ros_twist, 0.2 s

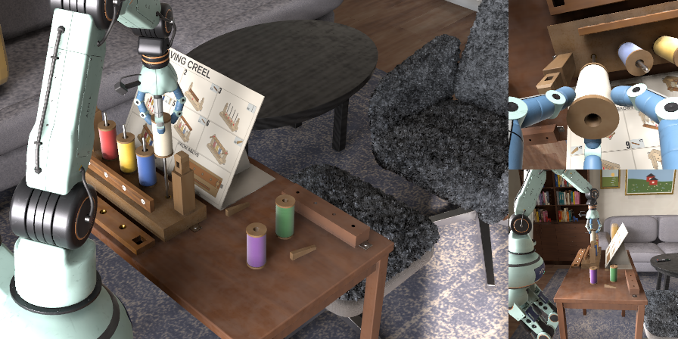R 378 237 256, 0 -1 -100, 63 78 -1, 39, tips 0 -28 146, 24 14 146, -23 13 146. Base. Camera -518 -1058 1229, 55 60 -58, 74 -68 0

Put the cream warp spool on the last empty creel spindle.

twist: {linear: {x: 0.004, y: -0.002, z: -0.068}, angular: {x: 0.00, y: 0.00, z: 0.00}}
gripper: {position: 0.024}
thumb: {thumb_x: 0.000, thumb_y: 0.000, thumb_z: 0.000}
index: {index_x: 0.000, index_y: 0.000, index_z: 0.000}
middle: {middle_x: 0.000, middle_y: 0.000, middle_z: 0.000}
cmd_vel: {linear: {x: 0.000, y: 0.000}, angular: {z: 0.00}}
